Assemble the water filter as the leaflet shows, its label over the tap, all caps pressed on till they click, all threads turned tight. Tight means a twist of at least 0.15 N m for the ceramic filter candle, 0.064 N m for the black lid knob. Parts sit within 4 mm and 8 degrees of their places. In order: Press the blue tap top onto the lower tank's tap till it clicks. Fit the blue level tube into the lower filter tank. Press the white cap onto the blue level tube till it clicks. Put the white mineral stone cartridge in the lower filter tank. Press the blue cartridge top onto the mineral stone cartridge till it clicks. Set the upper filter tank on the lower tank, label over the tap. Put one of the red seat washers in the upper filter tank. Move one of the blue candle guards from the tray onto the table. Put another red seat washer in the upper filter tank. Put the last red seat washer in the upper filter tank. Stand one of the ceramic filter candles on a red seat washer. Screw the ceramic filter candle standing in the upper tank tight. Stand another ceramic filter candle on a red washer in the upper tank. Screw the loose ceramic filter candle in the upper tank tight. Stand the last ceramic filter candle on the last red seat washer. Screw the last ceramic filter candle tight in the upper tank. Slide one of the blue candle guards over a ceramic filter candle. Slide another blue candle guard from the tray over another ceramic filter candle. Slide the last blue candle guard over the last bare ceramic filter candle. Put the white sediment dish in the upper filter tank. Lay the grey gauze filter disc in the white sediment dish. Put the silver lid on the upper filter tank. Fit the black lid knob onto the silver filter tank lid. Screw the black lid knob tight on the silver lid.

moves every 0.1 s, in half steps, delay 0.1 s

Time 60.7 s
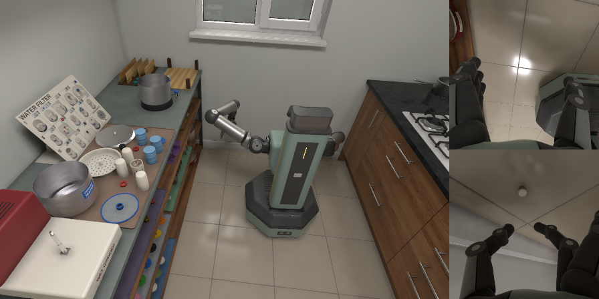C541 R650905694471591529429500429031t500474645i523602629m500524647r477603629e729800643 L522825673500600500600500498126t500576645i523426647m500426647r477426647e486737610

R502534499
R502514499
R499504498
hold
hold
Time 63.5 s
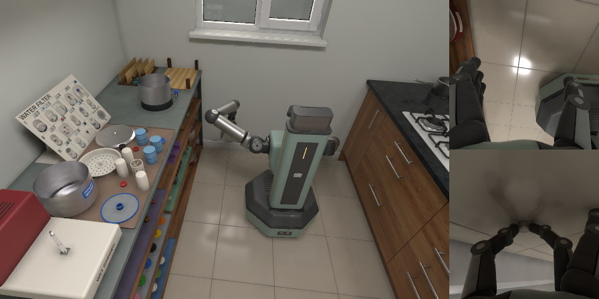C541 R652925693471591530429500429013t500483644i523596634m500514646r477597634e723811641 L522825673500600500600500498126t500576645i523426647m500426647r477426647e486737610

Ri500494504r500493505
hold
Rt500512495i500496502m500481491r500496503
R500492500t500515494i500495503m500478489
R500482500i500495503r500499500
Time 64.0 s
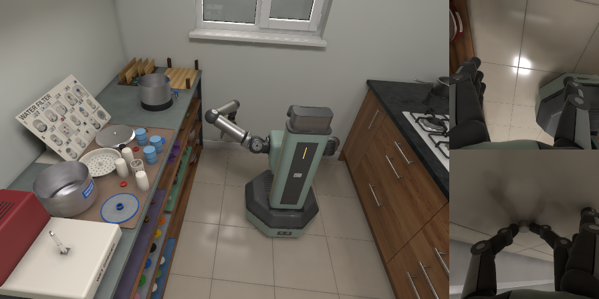C541 R652925693470591530429500429014t500483644i523589640m500515646r477588640e723811641 L522825673500600500600500498126t500576645i523426647m500426647r477426647e486737610

R501462502t500512495i500494503m500482492r500501499
R501444502t500509497m500486495e521468504
R499420503e526454506
R500404500i500497501e531452501
R500394500t500510496i500496501m500484493e531446501
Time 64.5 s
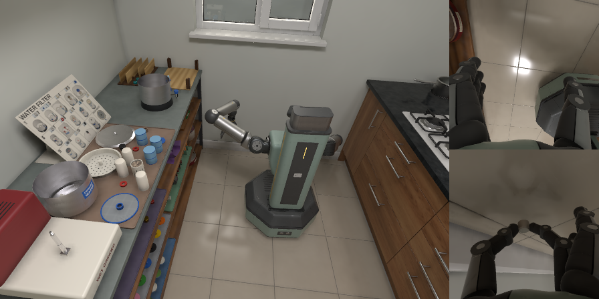C541 R652913693470591530429500429014t500483645i523582644m500515646r477584643e728804642 L522825673500600500600500498126t500576645i523426647m500426647r477426647e486737610

R500398500t500513495i500497501m500481491e526448501
R500408500t500515494m500478489e520450503
R500420500t500517493m500475488
R500444500t500519492m500473486
R500468500t500521491m500470484
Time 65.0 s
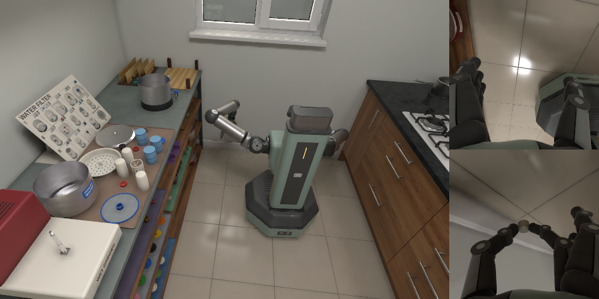C541 R652887693470591530429500429014t500483645i523578645m500514646r477584643e735791642 L522825673500600500600500498126t500576645i523426647m500426647r477426647e486737610

R500484500t500518492i500499501m500473486
Rt500511496i500498501m500482493
Rt500509497i500499501m500486495
hold
R499498498t500509497m500485494
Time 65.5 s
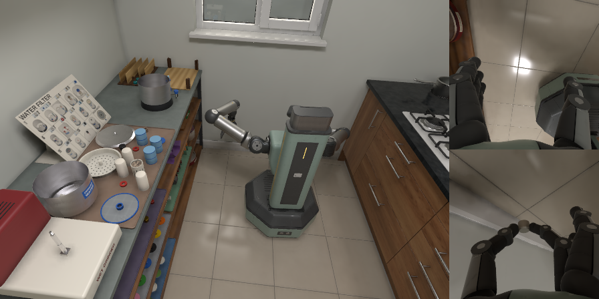C541 R652883693470591530429500430014t500483645i523577645m500515646r477584643e735789642 L522825673500600500600500498126t500576645i523426647m500426647r477426647e486737610

R501490497
R500476496
R499454489
R500436484
R503420480
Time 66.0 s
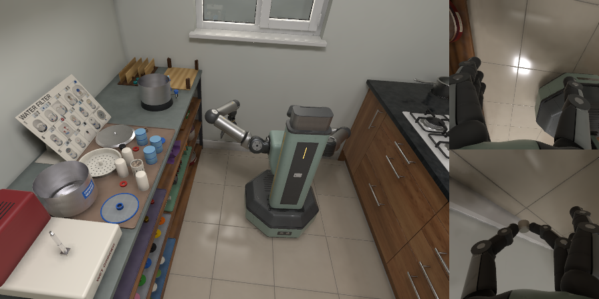C541 R652878692470591530429500430014t500483645i523577646m500515647r477584643e737786641 L522825673500600500600500498126t500576645i523426647m500426647r477426647e486737610

R502408478t500510496m500484493
R500414479t500512495i500501499m500480491e508452498
R499426482t500514494m500478489
R500450488t500516493m500475488
R501470493t500515494i500499500m500477489
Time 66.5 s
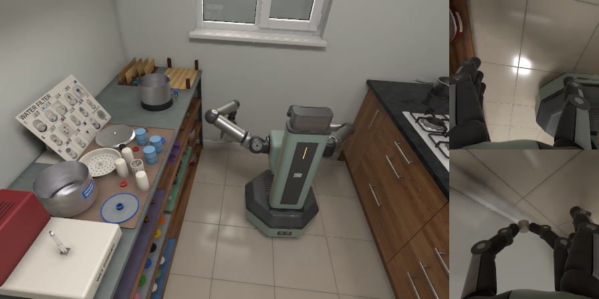C541 R652856687470591530429500430014t500483645i523577645m500515646r477584643e740775639 L522825673500600500600500498126t500576645i523426647m500426647r477426647e486737610

R500484496t500513495m500480491
Rt500509497m500486494
hold
Ri500501500
hold
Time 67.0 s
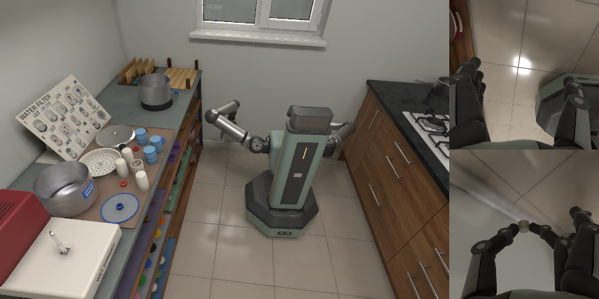C541 R652852686470591530429500430014t500483645i523576645m500515646r477584643e741773639 L522825673500600500600500498126t500576645i523426647m500426647r477426647e486737610

R500496500 L502494499
R500490500e500490500 L502488499e501490502
R502482499e500482500 L499482498e501482502
R502476499e500476500 L499476498e501476502
R500472500e500472500 L502472499e502472503
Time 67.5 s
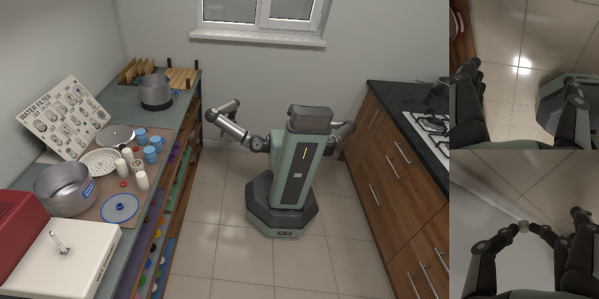C541 R652849686470591530429500430014t500483645i523578645m500515646r477584643e741771639 L521822673500600500600500498126t500576645i523426647m500426647r477426647e486735610

R500464500e500468500 L502464499e502466503
R499458498e500464500 L500458500e501462502
R499452498e500458500 L500452500e501458502
R500448500e500454500 L501448497e501454502
R502452499e500456500 L501450497e501454502
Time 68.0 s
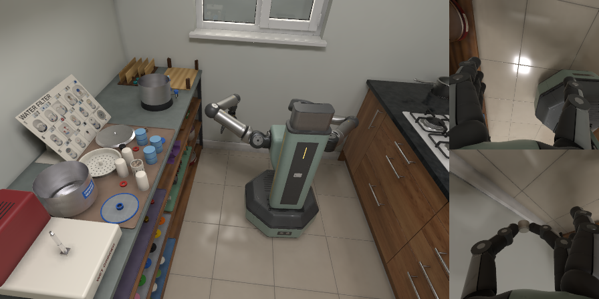C541 R652838686470591530429500430014t500483645i523578645m500515646r477584643e741761639 L522811673500600500600500498126t500576645i523426647m500426647r477426647e486726610

R502454499e500456500 L500452500e502454503
R500456500e500456500 L500456500e502456503
R500454500e498456501 L500454500e502456503
R501456497e500458500 L501456497e501456502
R501456497e500458500 L501456497e501454502
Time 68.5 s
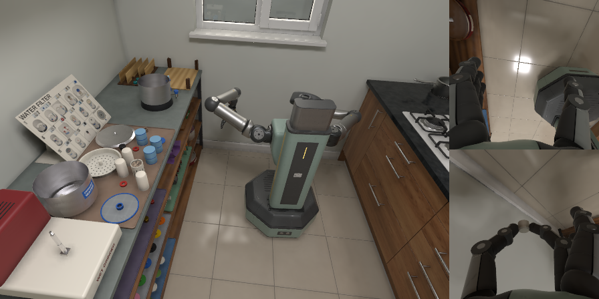C541 R652825686470591530429500430014t500483645i523578645m500515646r477584643e741749639 L522798673500600500600500498126t500576645i523426647m500426647r477426647e486713610

R502458499e500458500 L500456500e502456503
R500456500e498458501 L500456500e502458503
R500458500e498460501 L501456497e502458503
R499456498e500458500 L501456497e501456502
R501454497e500458500 L502454499e502456503
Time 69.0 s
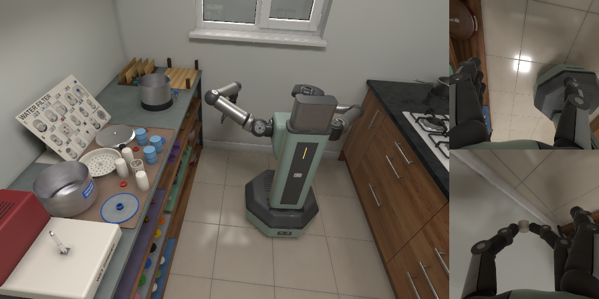C541 R652814686470591530429500430014t500483645i523578645m500515646r477584643e741737639 L522786672500600500600500498126t500576645i523426647m500426647r477426647e486701610

R500456500e500458500 L500456500e502456503
R500456500e500458500 L499456498e502456503
R502454499e500458500 L501454497e501456502
R501454497e500456500 L502454499e502456503
R501460497e498460501 L502458499e502458503
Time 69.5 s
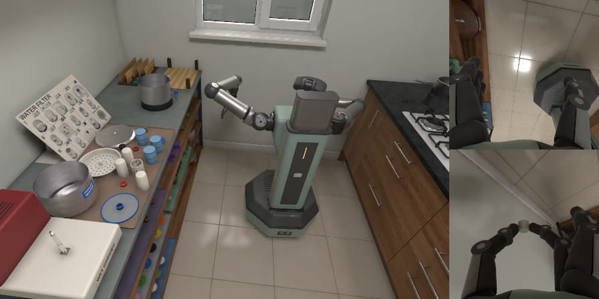C541 R652801686470591530429500430014t500483645i523578645m500515646r477584643e741725639 L522774673500600500600500498126t500576645i523426647m500426647r477426647e486689610

R500460500e498462501 L500460500e502458503
R500458500e498460501 L501456497e502458503
R500454500e500456500 L501452497e501456502
R501456497e500456500 L502454499e502456503
R501456497e500458500 L500456500e502456503
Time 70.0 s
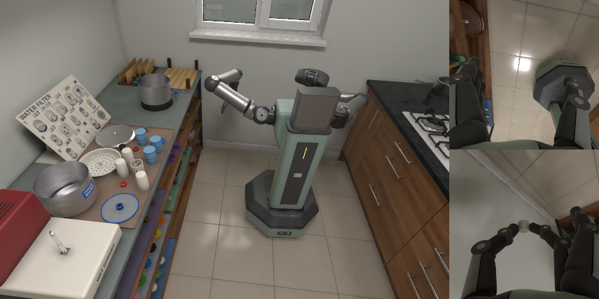C541 R652790686470591530429500430014t500483645i523578645m500515646r477584643e741713639 L522763673500600500600500498126t500576645i523426647m500426647r477426647e486678610

R502454499e500458500 L499456498e502456503
R500456500e500458500 L501456497e502456503
R500456500e498458501 L502456499e502456503
R501458497e498460501 L502456499e502458503
R501458497e500460500 L501458497e502458503
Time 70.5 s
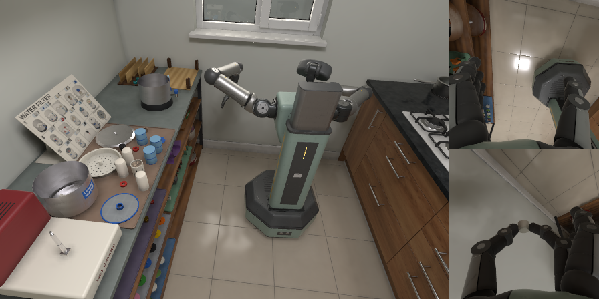C541 R652778686470591530429500430014t500483645i523578645m500515646r477584643e741701639 L522751673500600500600500498126t500576645i523426647m500426647r477426647e486666610

R502456499e500460500 L501456497e502456503
R500456500e500458500 L499456498e502456503
R500456500e498456501 L500454500e502456503
R501458497e498458501 L502458499e502458503
R501458497e500460500 L501458497e502458503
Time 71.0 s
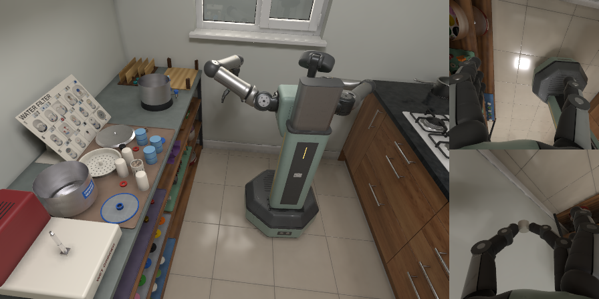C541 R652766686470591530429500430014t500483645i523578645m500515646r477584643e741689639 L522739673500600500600500498126t500576645i523426647m500426647r477426647e486654610

R501458497e500462500 L501458497e502458503
R500456500e500460500 L501456497e502456503
R502462499e498460501 L502460499e502458503
R502466499e498464501 L502466499e503462505
R501472497e498470501 L501472497e501466506
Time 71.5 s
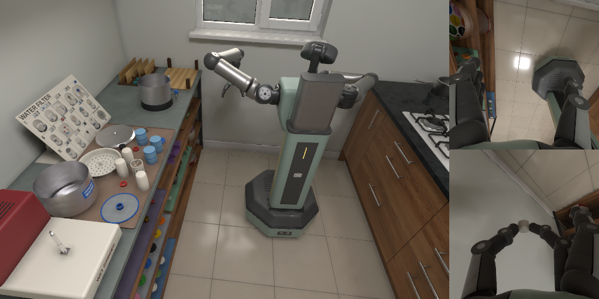C541 R652756686470591530429500430014t500483645i523578645m500515646r477584643e741678639 L522728673500600500600500498126t500576645i523426647m500426647r477426647e486643610

R499478498e498478501 L501478497e500474504
R500486500e498486501 L501486497e502484503
R502492499 L501492497
hold
hold
